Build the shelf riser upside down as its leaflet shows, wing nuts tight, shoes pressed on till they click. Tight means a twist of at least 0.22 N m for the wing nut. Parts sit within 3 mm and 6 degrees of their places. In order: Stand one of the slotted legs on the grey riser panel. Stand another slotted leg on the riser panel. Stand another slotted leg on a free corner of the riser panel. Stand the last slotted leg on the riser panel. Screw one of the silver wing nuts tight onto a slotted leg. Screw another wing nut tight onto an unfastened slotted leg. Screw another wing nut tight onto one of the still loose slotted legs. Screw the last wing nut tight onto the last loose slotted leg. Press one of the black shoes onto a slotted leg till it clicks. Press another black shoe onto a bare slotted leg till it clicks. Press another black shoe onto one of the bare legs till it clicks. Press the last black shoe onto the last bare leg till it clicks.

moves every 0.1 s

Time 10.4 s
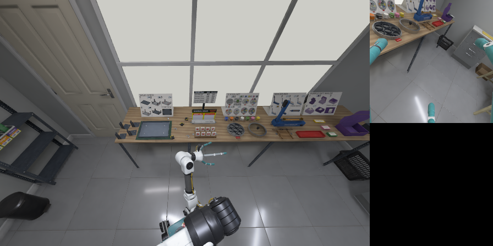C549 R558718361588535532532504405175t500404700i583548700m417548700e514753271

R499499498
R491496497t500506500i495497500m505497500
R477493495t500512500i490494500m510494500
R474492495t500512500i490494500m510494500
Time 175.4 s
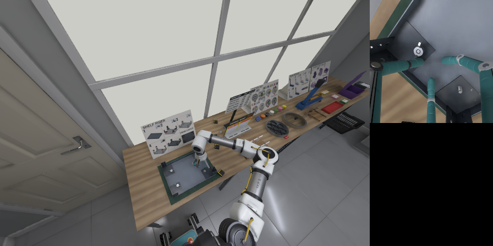C549 R533737343518598494436516576041t500476698i525514699m475514699e604654320

R509499491t500495501
R506499489t500494501
R503499488t500492502
R500499487t500492502
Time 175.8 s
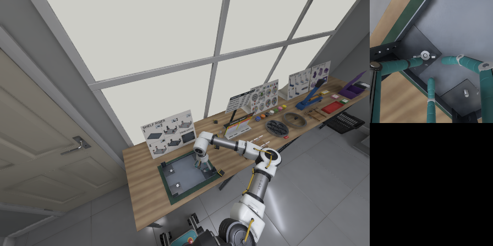C549 R535737340518598494436516576044t500473699i525514699m475514699e606654317

R497499486t500493501
R493499487t500495501
R491499489
R489499492
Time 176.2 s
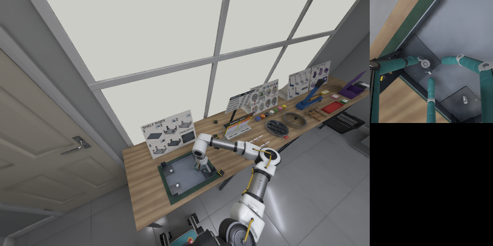C549 R533737336518598494436516575047t500467701i525514699m475514699e606654318

R488499494t500500499
R487499497t500501499
R487499500t500503499
R488498503
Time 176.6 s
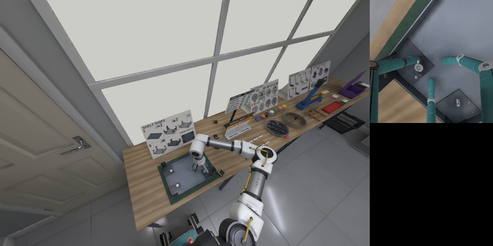C549 R529737336518598494436516575048t500466700i525514699m475514699e602654320

R490498505t500505499
Rt500506499e496496502
hold
Rt500506499
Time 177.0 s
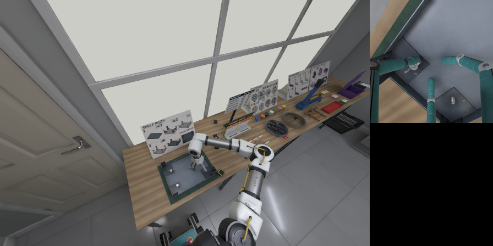C549 R527737338518598494436516575046t500469700i525514699m475514699e599654323

R499499499t500506499
hold
Rt500506499
hold
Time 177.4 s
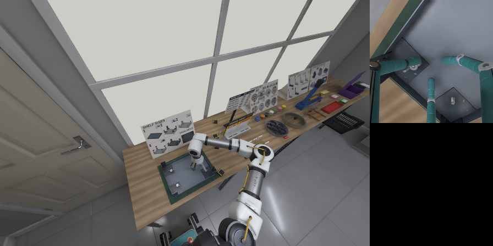C549 R527738338518598494436516575045t500471699i525514699m475514699e599654323

R499499503t500505500
R499499507t500504500
R500499510t500503500
R502499510
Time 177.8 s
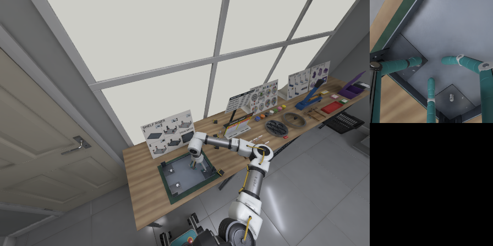C549 R527738340518598494437516576044t500472700i525514699m475514699e599654323

R504499510
R507499509t500502499
R509499507
R511499504
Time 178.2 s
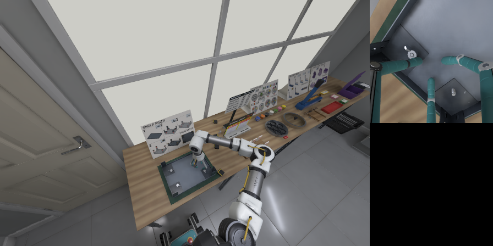C549 R529738344518598494437516576043t500474699i525514699m475514699e601654322

R512499502t500499500
R513499499
R512499495t500497501
R510499492t500496501
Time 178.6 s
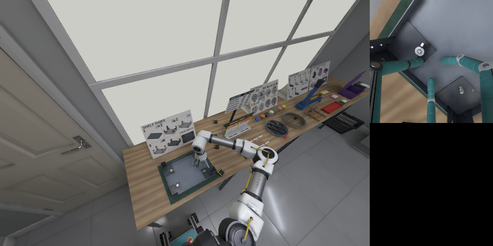C549 R533738344518598494437516576042t500476699i525514699m475514699e604654320

R507499490t500495501
R504499488t500493501
R501499487t500492501
R498499486
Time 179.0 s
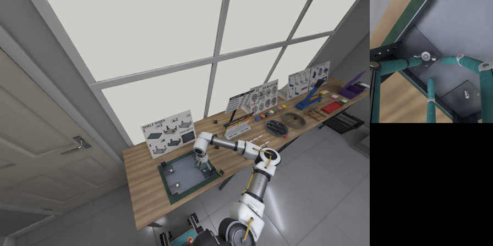C549 R535738340518598494436516575044t500471699i525514699m475514699e606655318

R495499487t500494501
R492499488t500496501
R490498490
R488498492
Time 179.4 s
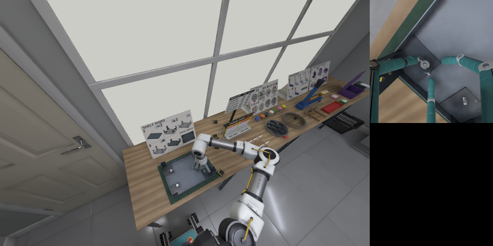C549 R532738336518598494436516575047t500467700i525514699m475514699e605655319

R487498495t500501500
R487499498t500502500
R488499502t500503499
R490499505t500504499
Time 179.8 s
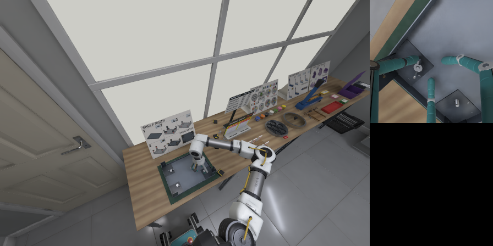C549 R529738336518598494436516575048t500467700i525514699m475514699e601655321

R492499507t500505499
R494499509t500506499
R497499510
R500499511t500507499
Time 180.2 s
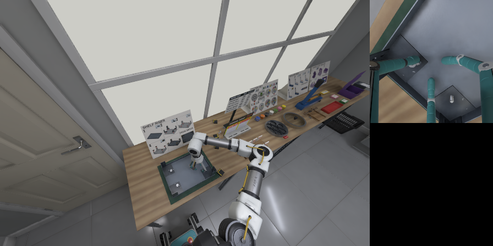C549 R527738340518598494436516575047t500468700i525514699m475514699e599655323

R504499510t500507499
R507499510t500507499
R509499508e505497496
R511499506e507499495
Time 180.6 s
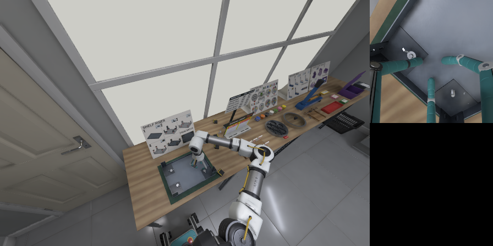C549 R529738343518598494437516576043t500474699i525514699m475514699e600654322

R512499503t500501500e508500494
R513499500t500499500
R513499497t500497501
R512499493t500496501
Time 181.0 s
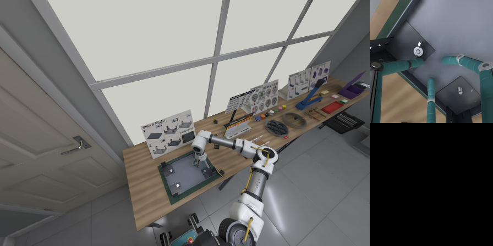C549 R533738343518598494436516576041t500476699i525514699m475514699e604654320

R509499491t500495501
R506499489t500493501
R503499487t500492501
R500499486t500492501
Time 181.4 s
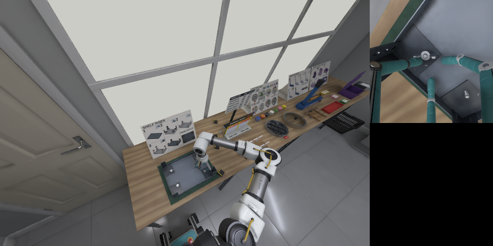C549 R535738340518598494436516575044t500473699i525514699m475514699e606654318

R496499486
R493499487t500495501
R490499489
R488498492
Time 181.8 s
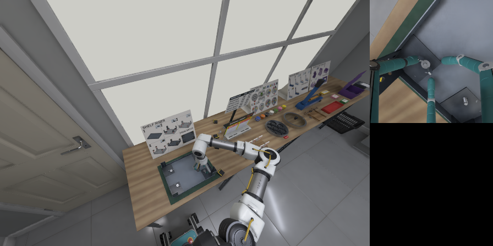C549 R533738336518598494436516575047t500467700i525515699m475514699e605655318

R487498495t500501500
R487499497
R488499500t500503499
R489499503t500504499
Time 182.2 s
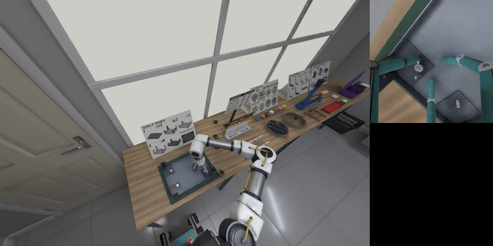C549 R529738335518598494436516575048t500467700i525515699m475514699e602654321

R491498507t500505499
R493498509
R496498510t500506499
R499499511t500506499
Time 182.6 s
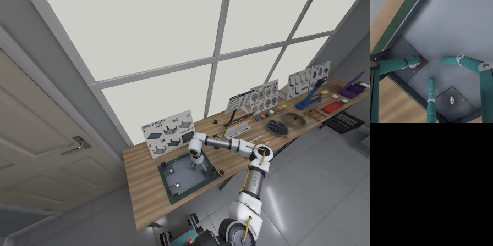C549 R527738339518598494436516575047t500468700i525515699m475514699e599654323

R502499511t500507499
R505499510t500507499
R504498506t500506499
R501496500
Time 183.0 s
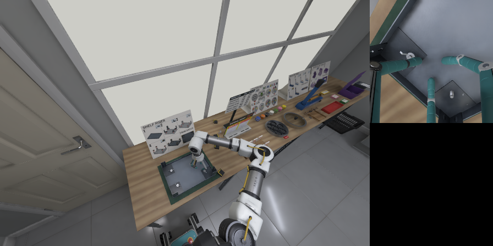C549 R528738342518598494437516576044t500473699i525515699m475514699e600654323

R498489497
R498483496t500503500m501500500e500492499
R499483497t500504500i495497500m506497500
R499488497i491495500m509495500
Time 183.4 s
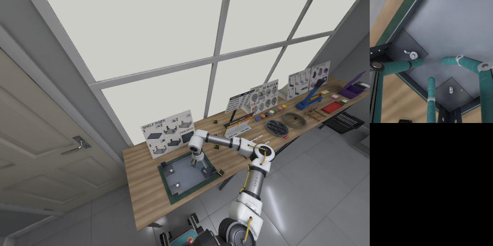C549 R527733342518598494436516575035t500478699i522513699m479513699e600652323

Rt500503500i497498500m504498500
R500497499500500499500t500503500i497498500m504498500
R500498499t500501500i497498499m503498499
Ri500500501m500499500
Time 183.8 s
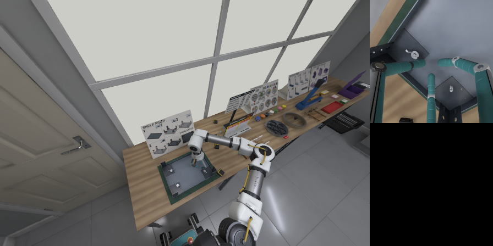C549 R527732342518598494436516575026t500481699i517510699m484510699e599652323

Ri500499500m501499500
Rt500499501i500500501m500500501
R502499495502509500500t500501500i497498499m502499499
R505498492504520500500t500507498i490495497m509495497
R507498489506528500500t500501500i499500500m501500500
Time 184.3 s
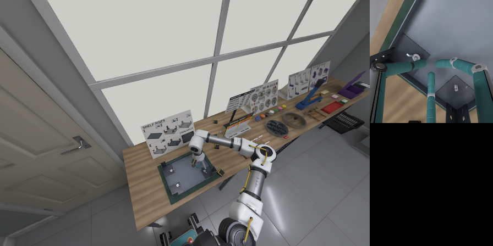C549 R529732340518598494449514585015t500485698i511507698m489506697e601652322

R508498488506531500500t500499501m497502501
R508498488506531500500m495503502
R508498488506531500500
R508498488505531500500
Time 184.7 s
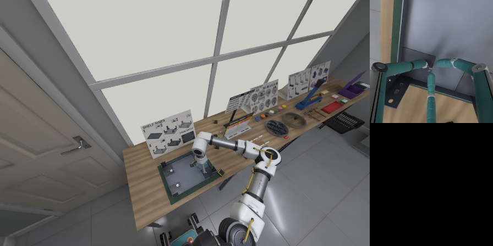C549 R531732337516599495480508598023t500482699i515509699m484509699e606653318

R508498488505532500500
R508498488505532500500e515500488
R508498488505531500500
R506502491503523500500
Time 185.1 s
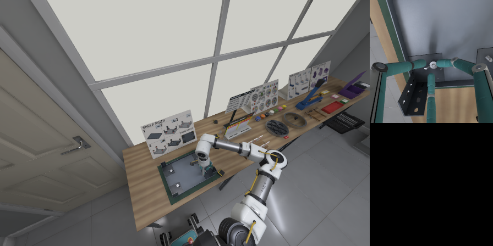C549 R534731332514599496520501598023t500482699i515509699m484509699e610653314

R503507495
R500511498
R499512499
R499509499501504499500
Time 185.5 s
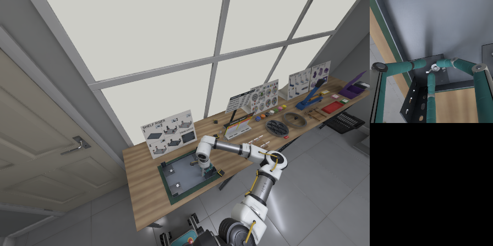C549 R535735331513599495530501595023t500482699i515509699m484509699e611654313

R499504499502510499500
R498500500503519499500
R497499500504527499500
R497499500505532499500
